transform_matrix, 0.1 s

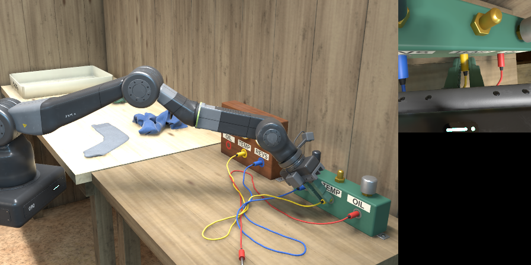R 973 69 913, 66 4 -75, 62 -59 52, 13. Base. Camera 924 -1042 1474, -24 91 -34, 97 26 0
matrix: 0.419 0.621 0.662 0.973 0.810 -0.586 0.036 0.069 0.410 0.521 -0.748 0.913; gripper: 0.013
base: 0.000 0.000 0.000

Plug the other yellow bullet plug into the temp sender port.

matrix: 0.403 0.615 0.678 0.975 0.810 -0.585 0.049 0.071 0.427 0.529 -0.733 0.912; gripper: 0.000
base: 0.000 0.000 0.001
